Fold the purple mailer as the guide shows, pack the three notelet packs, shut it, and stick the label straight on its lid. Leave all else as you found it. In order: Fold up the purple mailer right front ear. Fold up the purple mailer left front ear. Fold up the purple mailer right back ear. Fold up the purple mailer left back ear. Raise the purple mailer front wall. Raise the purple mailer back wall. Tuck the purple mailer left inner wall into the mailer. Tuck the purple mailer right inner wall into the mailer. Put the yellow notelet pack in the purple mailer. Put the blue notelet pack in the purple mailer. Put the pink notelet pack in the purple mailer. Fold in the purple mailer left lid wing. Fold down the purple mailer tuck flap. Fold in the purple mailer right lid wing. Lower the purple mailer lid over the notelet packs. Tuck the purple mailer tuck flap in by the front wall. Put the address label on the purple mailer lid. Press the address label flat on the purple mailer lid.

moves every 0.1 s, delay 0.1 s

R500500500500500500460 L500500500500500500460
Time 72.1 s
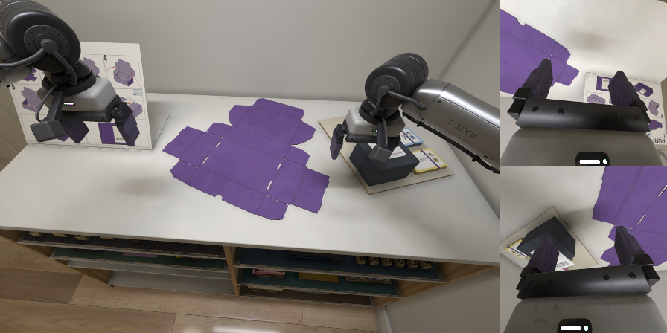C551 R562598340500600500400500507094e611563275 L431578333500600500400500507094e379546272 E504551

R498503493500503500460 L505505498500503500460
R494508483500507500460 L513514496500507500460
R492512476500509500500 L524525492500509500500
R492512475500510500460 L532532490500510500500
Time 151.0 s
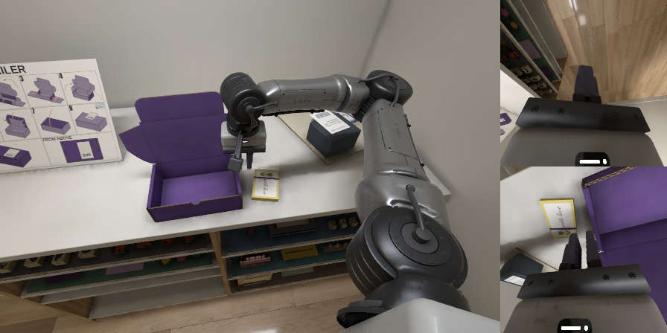C548 R498605348500600500400500494012e576572369 L425599231500600500472500404000e425543149 E428548

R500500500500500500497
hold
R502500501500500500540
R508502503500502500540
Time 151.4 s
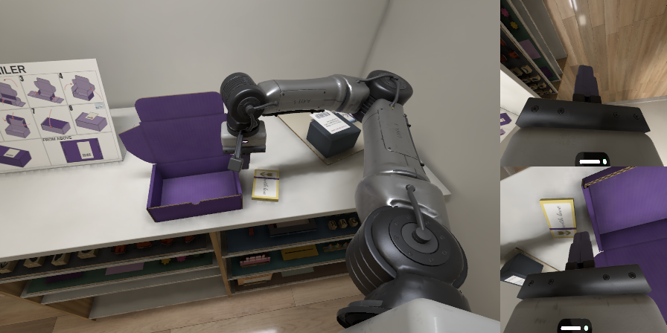C548 R498605348500600500400500494000e576572369 L425599231500600500472500404000e425543149 E428548

R515505504500504500540
R519506505500504500540
R519506505500504500540
R518506505500504500540
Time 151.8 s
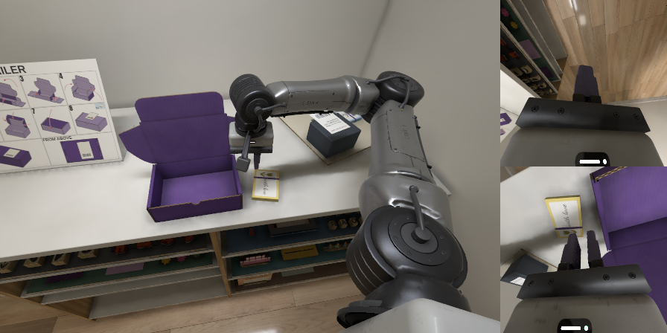C548 R503607349500600500400500498019e582572366 L425599231500600500472500404000e425543149 E428548

R517507505500504500540
R516510505500504500540
R514513504500505500540
R510516503500505500534
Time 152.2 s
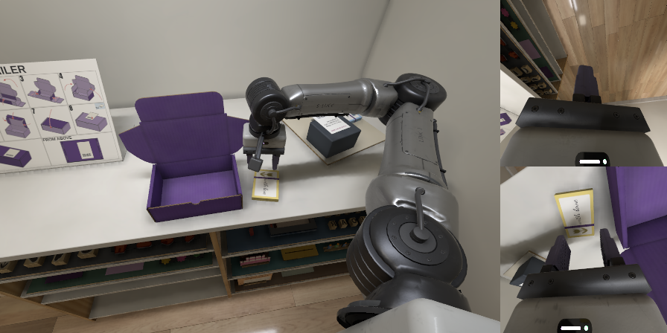C548 R510610352500600500400500503055e591571362 L425599231500600500472500404000e425543149 E428548

R506518502500504500500
R503519501
R501519500
R500520500
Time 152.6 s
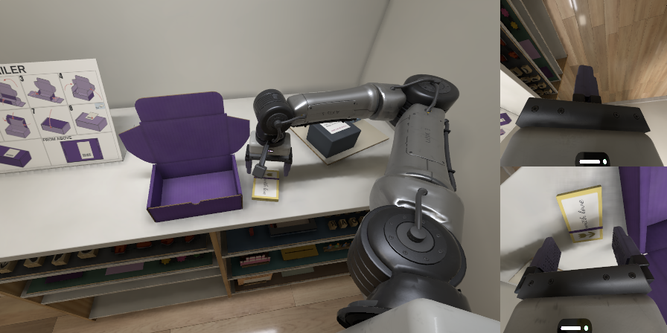C548 R513618353500600500400500509089e594570360 L425599231500600500472500404000e425543149 E428548

R500520500
R500520500e499502501
R500519500e499504501
R500517500
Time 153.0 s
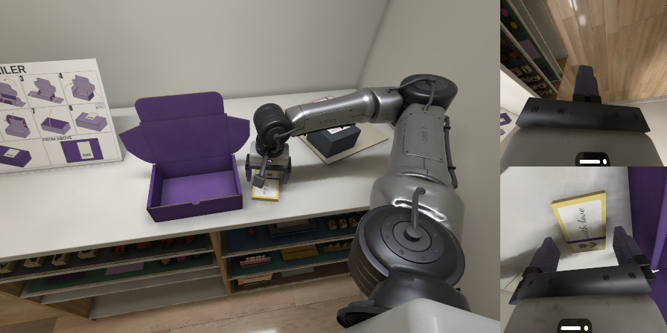C548 R513626353500600500400500509089e594570361 L425599231500600500472500404000e425543149 E428548

R500515500
R500512500
R500509500
hold
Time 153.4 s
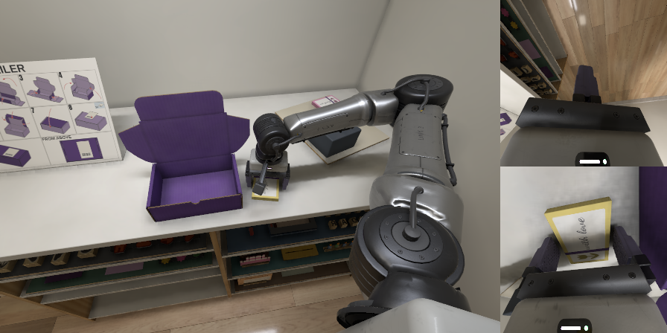C548 R513632353500600500400500509089e593570361 L425599231500600500472500404000e425542149 E428548

hold
R500500500500500500496
hold
hold
hold
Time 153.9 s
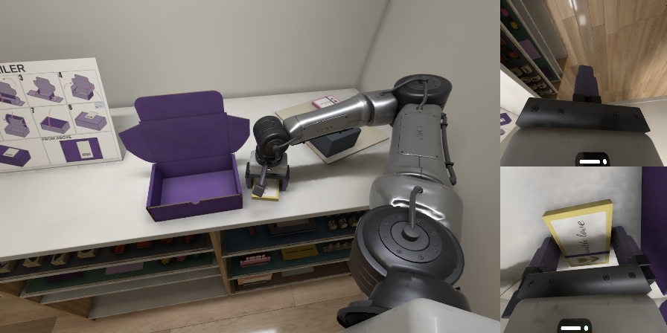C548 R513633352500600500400500509089e593570361 L425599231500600500472500404000e425543149 E428548

R500500500500500500496
hold
R500500500500500500496
hold
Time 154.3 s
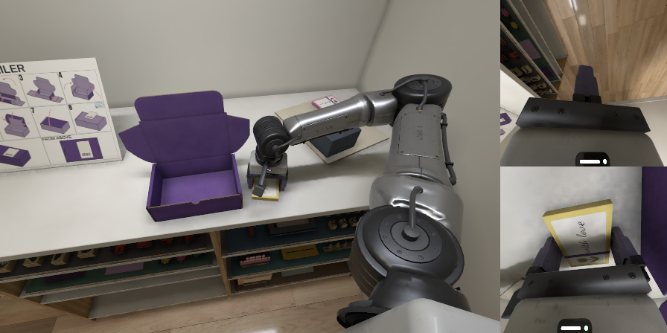C548 R513633352500600500400500509081e593570361 L425599231500600500472500404000e425543149 E428548

R500500500500500500496
hold
R500500500500500500496
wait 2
R500495500
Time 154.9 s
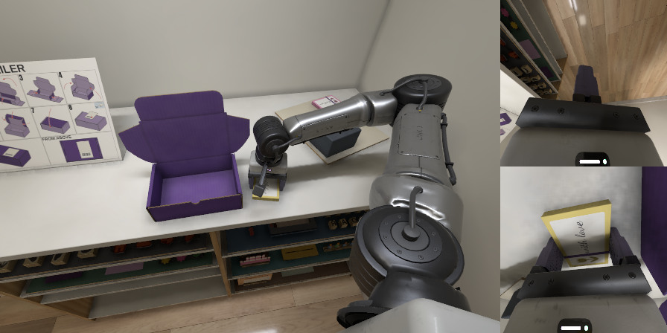C548 R513633352500600500400500509074e593570361 L425599231500600500472500404000e425542149 E428548

R500488500
R500476500
R500462500
R500454500
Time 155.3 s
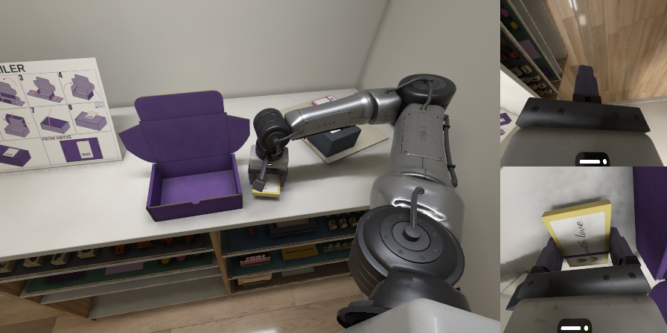C548 R513626352500600500400500509074e594570361 L425599231500600500472500404000e425543149 E428548

R500452500
R500465500e497505502
R500483500e498505501
Re498502501
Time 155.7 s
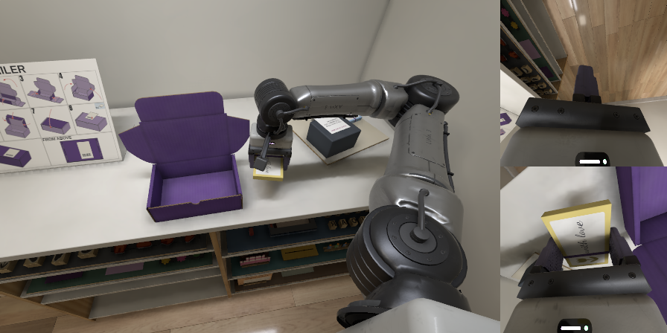C548 R513610352500600500400500509074e594572360 L425599231500600500472500404000e425543149 E428548

R500501500
hold
hold
hold
R488498498500495500500
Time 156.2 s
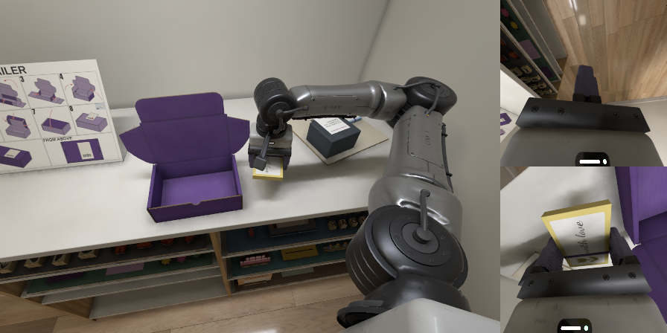C548 R513610353500600500400500509074e594572361 L425600231500600500472500404000e425543149 E428548

R475495495500490500500
R461494493500488500500
R453495492500487500500
R449496493500487500500
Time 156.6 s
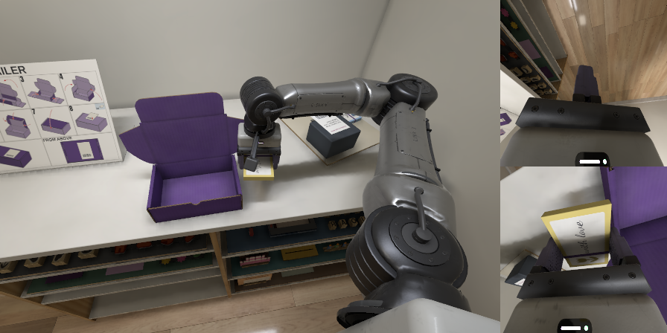C548 R504609351500600500400500498074e584572366 L425600231500600500472500404000e425543149 E428548

R448497494500488500500
R448499495500493500500
R449502495
R453511496
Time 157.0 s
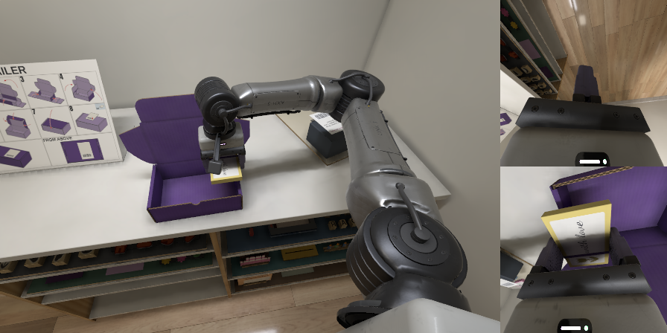C548 R482608348501600500402501482074e559573372 L425600231500600500472500404000e425543149 E428548

R459522496
R474535498
R488544499
R498543500
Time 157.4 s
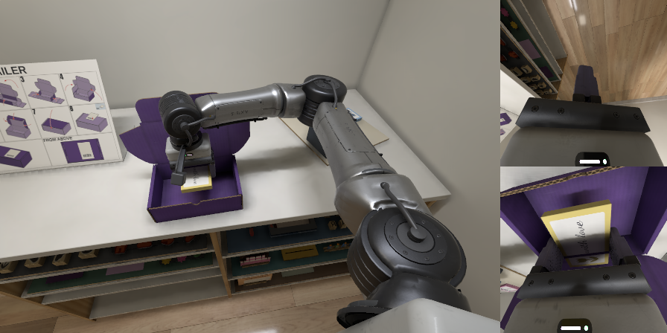C548 R466616346501600500402501482074e543577372 L425600231500600500472500404000e425543149 E428548

R501534500
R501522501
R500514501
R500508501
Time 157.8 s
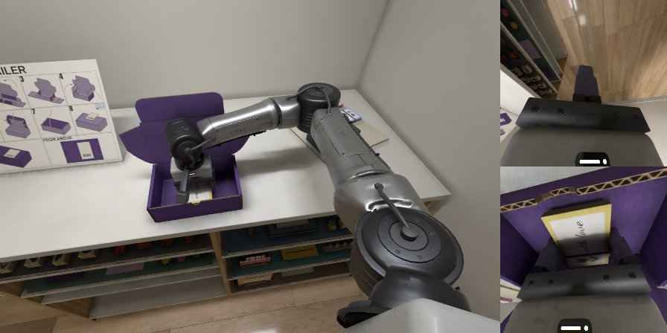C548 R465631346500600500402500482074e542581372 L425600231500600500472500404000e425543149 E428548

R501505500500500500513
hold
R500501500
hold
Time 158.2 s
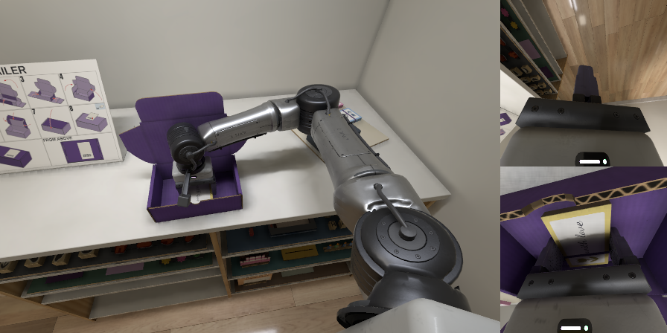C548 R465633346500600500402500482074e542582372 L425600231500600500472500404000e425543149 E428548

hold
hold
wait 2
R500487500
R500473500
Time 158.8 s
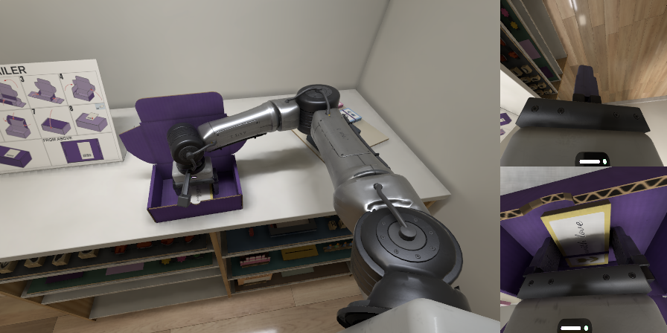C548 R465633346500600500402500482087e542582372 L425600231500600500472500404000e425543149 E428548

R500458500
R503450500e501484501
R515449501
R529457501500500500503
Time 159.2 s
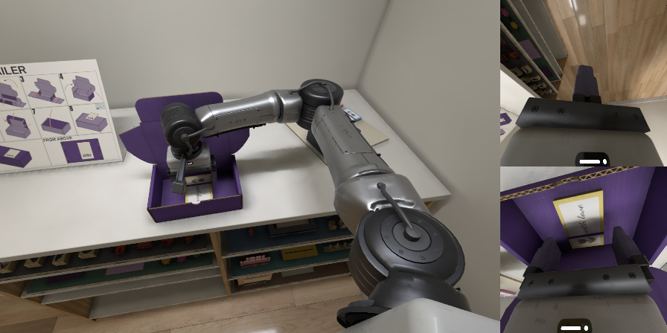C548 R465618346500600500402500482087e542578372 L425600231500600500472500404000e425543149 E428548

R544475501
R553490502500501500500
R558499503500506500500
R558501504500512499500
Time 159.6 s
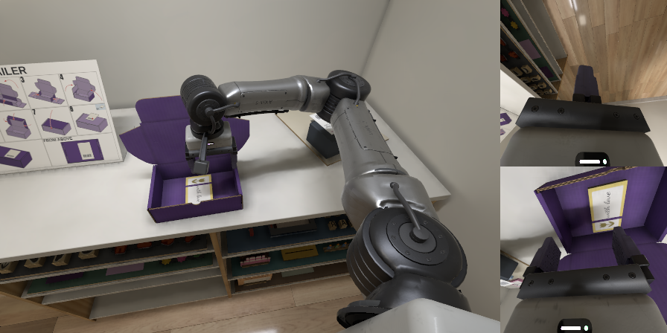C548 R482606347499600500402500482090e558573372 L425600231500600500472500404000e425543149 E428548

R558501506500515499500e563498483
R557500509500516500500e564500477
R556500513499516500500e564502472
R554500519499516500500
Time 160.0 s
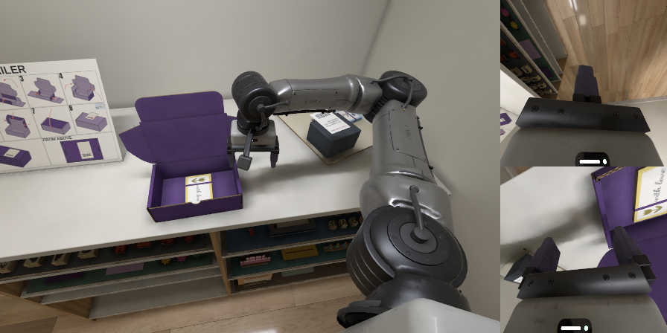C548 R506605350500600501400500502090e585571365 L425599231500600500472500404000e425543149 E428548

R550501527500516499500
R545500535500516499500
R541500540500516500500
R539500543500516500500e525502478
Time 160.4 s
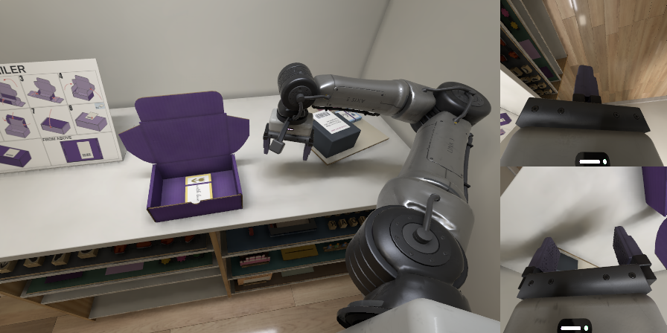C548 R527605360500600500403500525090e607571352 L425599231500600500472500404000e425543149 E428548

R538500544501516499500
R538500544501516499500
R538500544500515500500
R538500544500515500500e506500493
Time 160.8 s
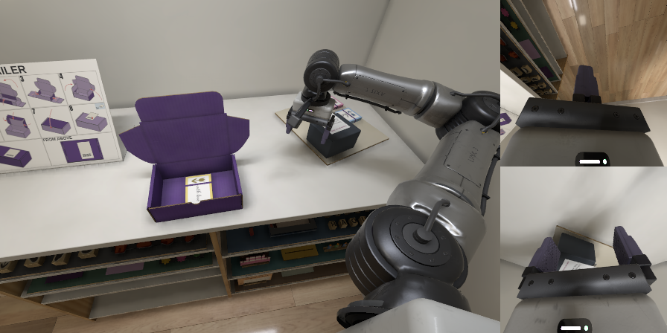C548 R543606379500600500412500547090e616571344 L425599231500600500472500404000e425543149 E428548

R538500544501516500500e504503496
R538500543501516499500e501502499
R537500544501516499500
R537501544500516500500
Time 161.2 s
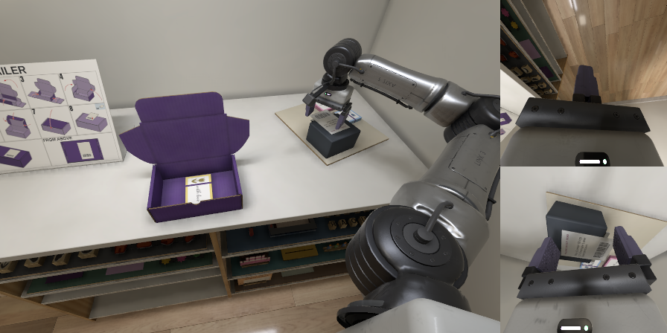C548 R559606397500600500424500565090e618572341 L425600231500600500472500404000e425543149 E428548

R538499544501516500500
R537500544501516500500e488499513
R537500545501515499500e484501516
R535500543500514499500e480499519
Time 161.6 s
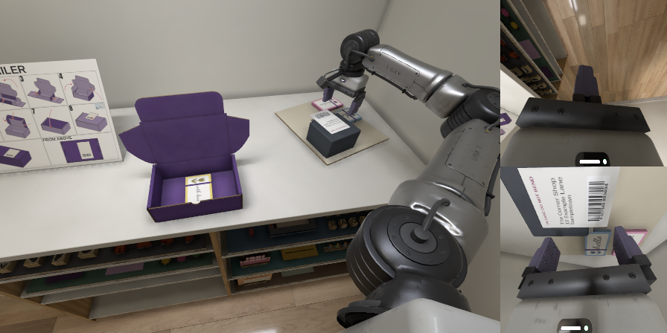C548 R576605415499600500442500581090e616569344 L425599231500600500472500404000e425543149 E428548

R529499535500509499500e481498517
R520500527501504500500
R512501517
R506501510
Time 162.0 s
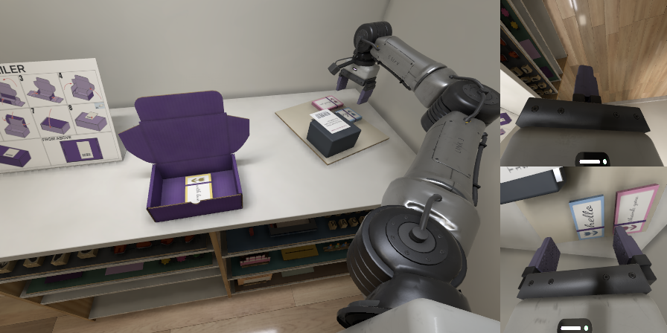C548 R589605429499600499454500589090e608569351 L425599231500600500472500404000e425543149 E428548

R502500505
R500500503
hold
hold
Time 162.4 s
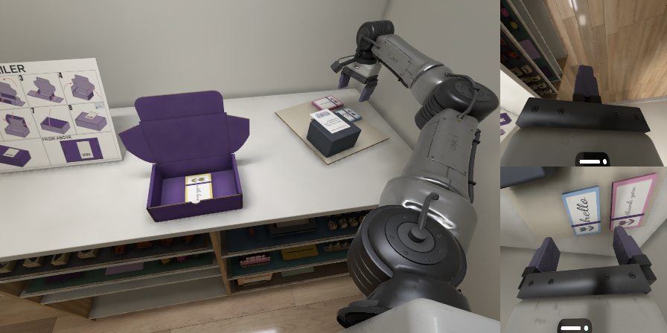C548 R591605432500600500454500589090e606569352 L425599231500600500472500404000e425543149 E428548

hold
R501513500
R502526501
R503533501
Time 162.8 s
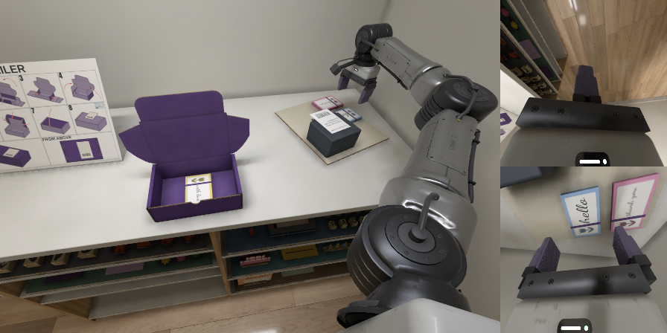C548 R591609432500600500453500589090e606569352 L425599231500600500472500404000e425543149 E428548

R503533501
R502532501
R502531500e500512500 Le500499500
R501526500
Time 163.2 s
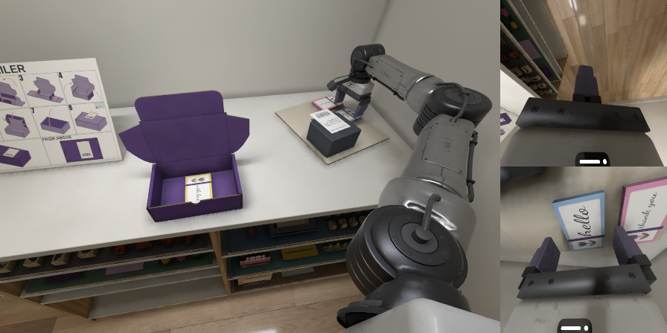C548 R592622433500600500453500589090e607572352 L425599231500600500472500404000e425543149 E428548

R500521500
R500514500
R500509501
R500505500
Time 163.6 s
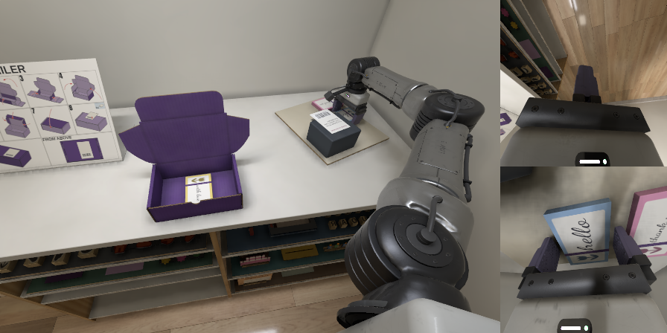C548 R592631433500600500453500589090e606576353 L425599231500600500472500404000e425543149 E428548

hold
hold
R501500500500500500496
hold
hold
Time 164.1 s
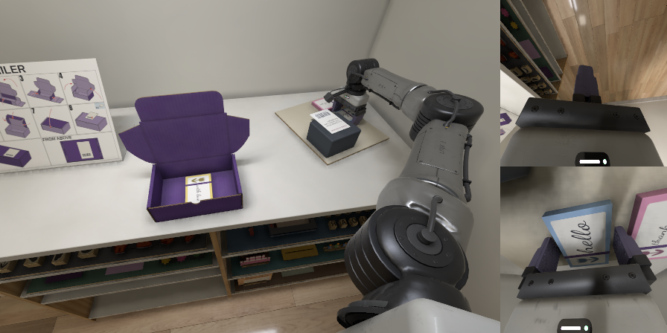C548 R592632433500600500453500588090e606576353 L425599231500600500472500404000e425543149 E428548

hold
R500499500500500500496
hold
R500500500500500500496
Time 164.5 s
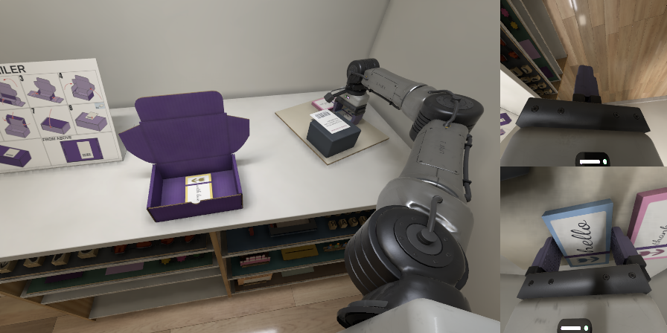C548 R592632433500600500453500588082e606576353 L425599231500600500472500404000e425543149 E428548

hold
R500500500500500500496
hold
R500500500500500500496
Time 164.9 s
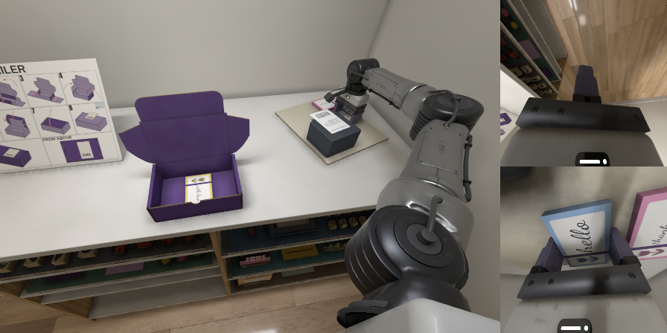C548 R592632433500600500453500589074e606576353 L425599231500600500472500404000e425543149 E428548

hold
R500499500
R500493500
R500484500500500500505
R500471501
R500461501e500490500
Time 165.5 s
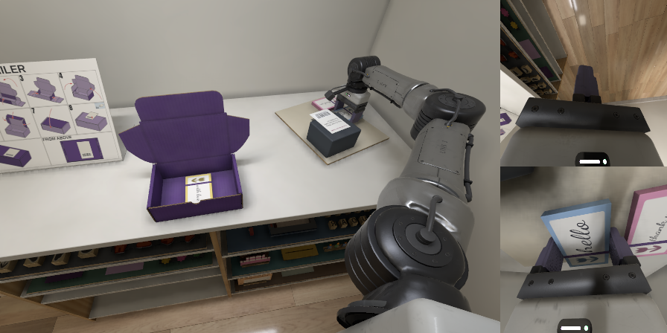C548 R592629433500600500453500588074e607575352 L425599231500600500472500404000e425543149 E428548

R500456500e500491500
R500458499
R500473500
hold
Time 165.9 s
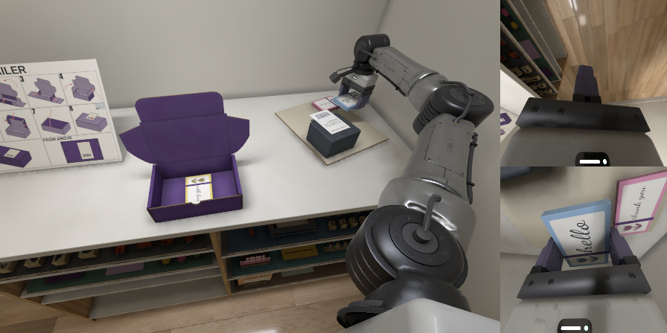C548 R592612433500600500453500589074e607571352 L425600231500600500472500404000e425543149 E428548

hold
hold
hold
hold
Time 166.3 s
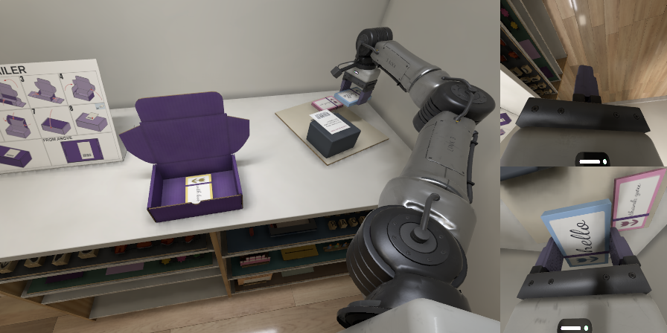C548 R592610433500600500453500589074e606571353 L425600231500600500472500404000e425543149 E428548

R492497491
R483495481
R473493469
R466493462500499500500e519500483
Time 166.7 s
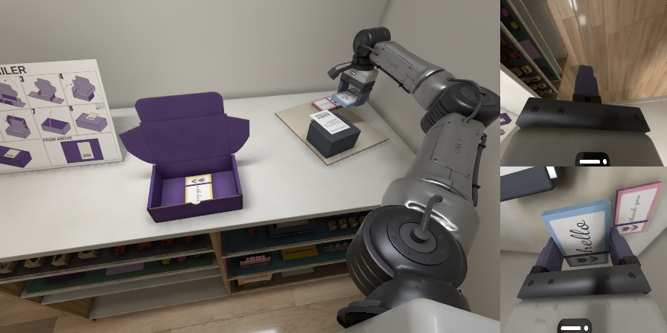C548 R587608428500600500453500589074e609570350 L425600231500600500472500404000e425543149 E428548

R462493458499493500500e517502483
R461495458499487501500e513502487
R462497458499483501500e510503490
R462499458499482500500e508501491
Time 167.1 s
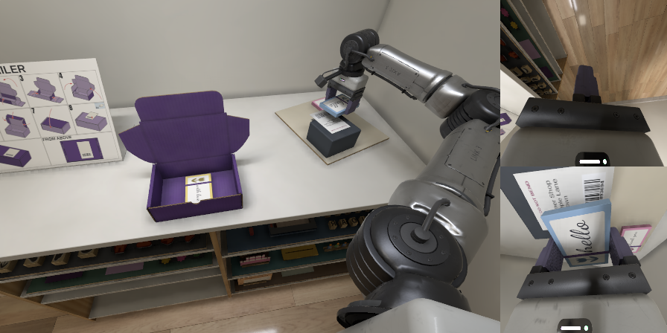C548 R572606411500600500443500582074e616570343 L425599231500600500472500404000e425543149 E428548

R461500457500482500500e505503495
R461500457500482500500e503503497
R461499457499482501500e499501501
R461501458499482500500e497502504
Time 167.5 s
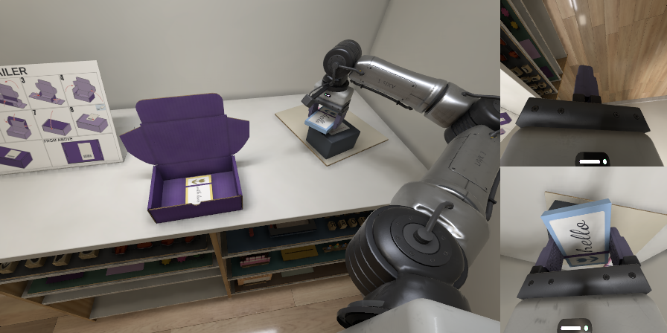C548 R556607393501600501424500564074e619572341 L425600231500600500472500404000e425543150 E428548

R461499458499483500500e492502509
R461499458499483501500e490502511
R461500457499482501500e486501514
R461500457500482500500e481500518
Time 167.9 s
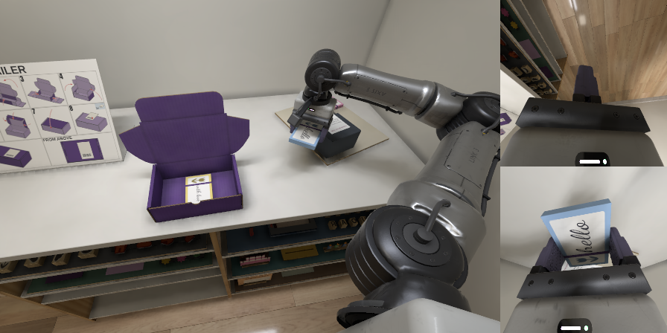C548 R540606375500600500410500544074e616572344 L425599231500600500472500404000e425543149 E428548

R460499458500482500500e477501522
R459499460499482500500
R455500464499482500500
R451500470499482500500
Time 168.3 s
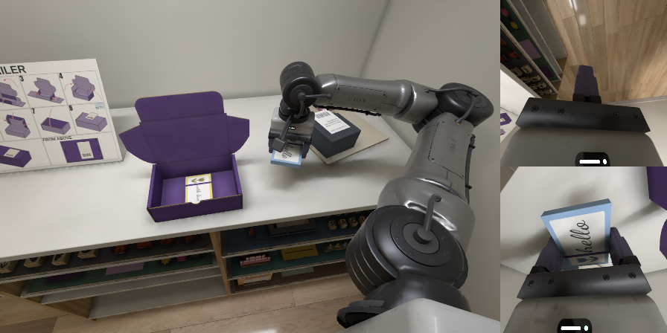C548 R524605358501600500402501519074e606572353 L425599231500600500472500404000e425543149 E428548

R447500478500482501500
R445500485500483501500
R444500490500483501500
R443499492500484500500
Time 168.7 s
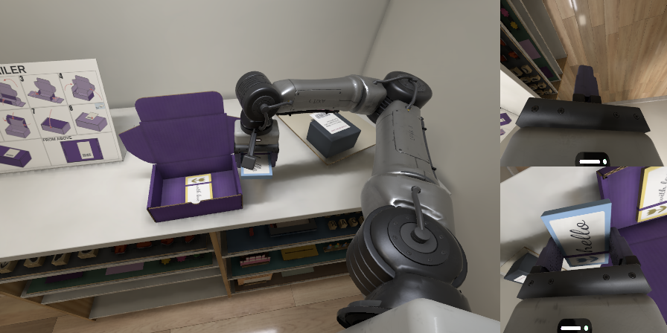C548 R502606349500600500400500494074e584571366 L425599231500600500472500404000e425543149 E428548

R443499495500489500500
R444501496
R445507498e444503506
R450515498e452503503
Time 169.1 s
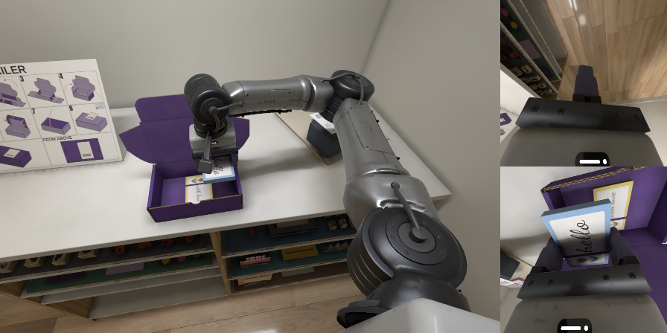C548 R478606347501600500402501481074e557574372 L425599231500600500472500404000e425543149 E428548

R464531499
R481544500
R494543501
R500534501
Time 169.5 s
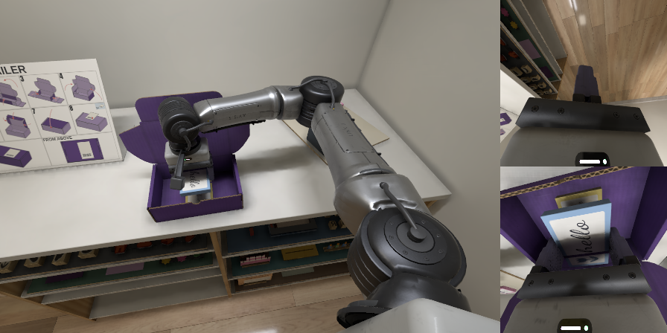C548 R465620346501600500402501481074e542577372 L425599231500600500472500404000e425543149 E428548

R501523501
R501515501
R501508500
R500504500500500500514
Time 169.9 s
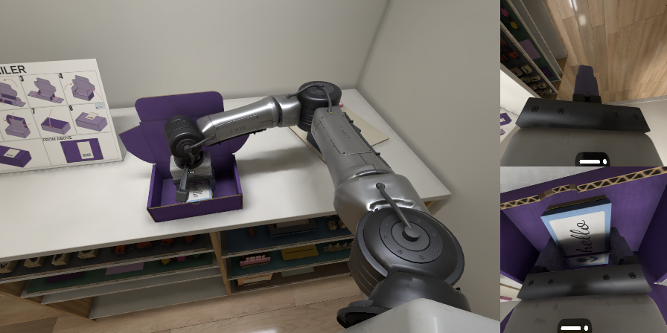C548 R465629346500600500402500481074e542580372 L425599231500600500472500404000e425543149 E428548

R500502500
hold
hold
hold
